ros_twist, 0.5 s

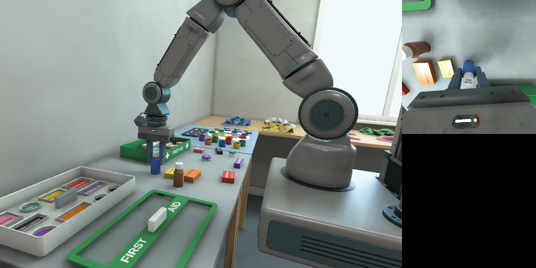R 536 -37 845, -1 0 -100, 100 6 -1, 33. Base. Camera 155 599 1097, 33 -92 -20, -94 -35 6

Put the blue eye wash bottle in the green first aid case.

twist: {linear: {x: 0.132, y: -0.085, z: 0.110}, angular: {x: 0.01, y: -0.01, z: -0.05}}
gripper: {position: 0.030}
cmd_vel: {linear: {x: 0.000, y: 0.000}, angular: {z: 0.000}}
